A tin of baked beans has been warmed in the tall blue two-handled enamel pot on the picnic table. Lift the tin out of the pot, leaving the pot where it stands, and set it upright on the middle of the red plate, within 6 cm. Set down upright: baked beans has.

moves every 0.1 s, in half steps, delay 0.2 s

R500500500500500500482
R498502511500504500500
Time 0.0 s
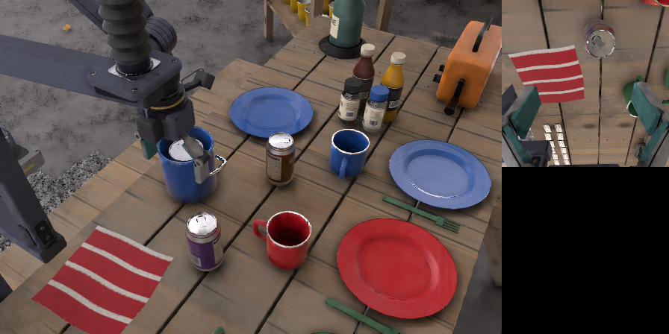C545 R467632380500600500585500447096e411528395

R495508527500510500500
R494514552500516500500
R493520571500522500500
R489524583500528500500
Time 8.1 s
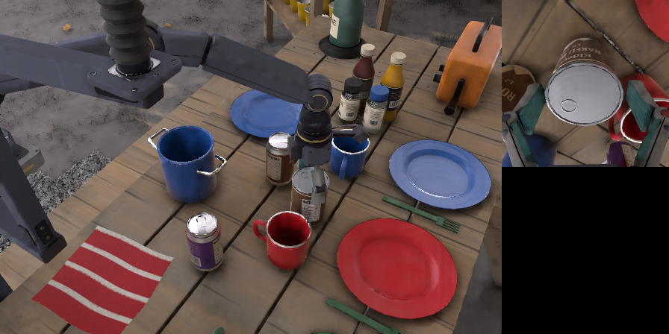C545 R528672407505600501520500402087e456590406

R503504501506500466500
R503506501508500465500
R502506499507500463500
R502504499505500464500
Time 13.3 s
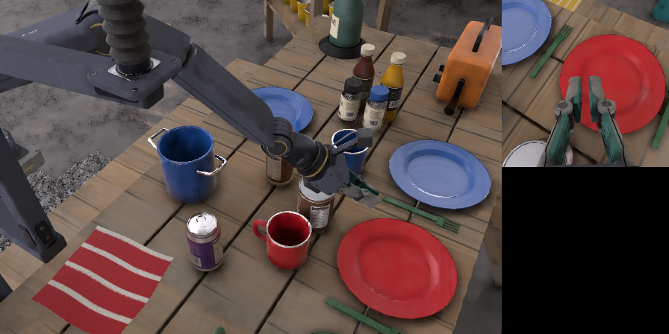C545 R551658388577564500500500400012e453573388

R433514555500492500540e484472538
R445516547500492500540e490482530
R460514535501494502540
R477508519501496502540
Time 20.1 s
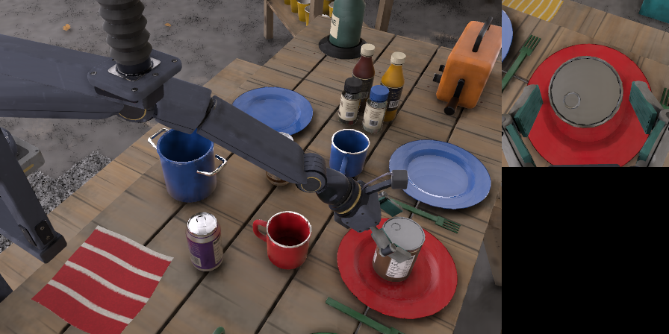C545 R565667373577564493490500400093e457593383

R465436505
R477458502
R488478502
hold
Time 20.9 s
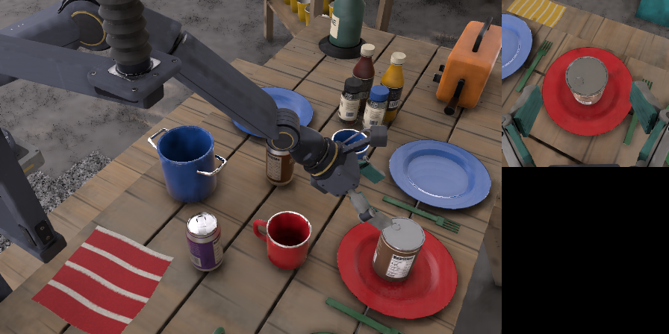C545 R554647374576564493490500400093e450567384

hold
hold
hold
hold
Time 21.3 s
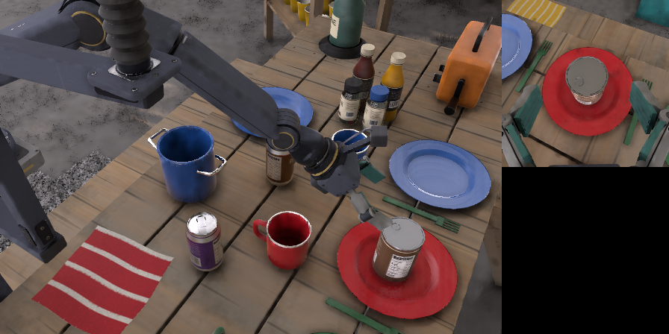C545 R554647374576564493490500400093e450567384

hold
hold
hold
hold
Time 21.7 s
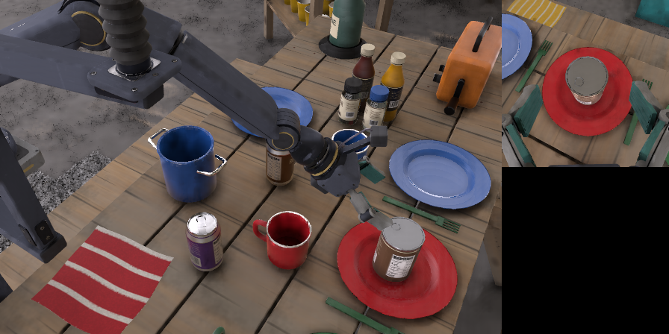C545 R554647374576564493490500400093e450567384

done
